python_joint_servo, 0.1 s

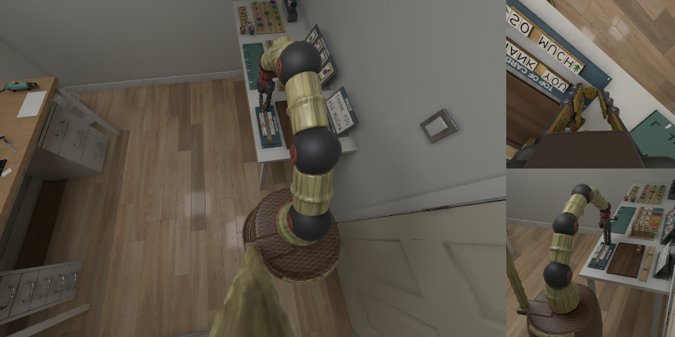R joints 6 40 25 65 0 49 -131, 741 -72 47, 0 0 -100, 82 57 0, 30. Torso joints 207. Base. Camera 35 177 873, 35 -9 -93, -25 -97 0
arm.servo_j([0.103, 0.699, 0.442, 1.131, 0.004, 0.860, -2.288])
arm.gripper.move(0.030)
torso.move(0.207)
base.move(0.000, 0.000, 0.000)

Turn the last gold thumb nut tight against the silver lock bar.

arm.servo_j([0.104, 0.696, 0.443, 1.134, 0.006, 0.856, -2.787])
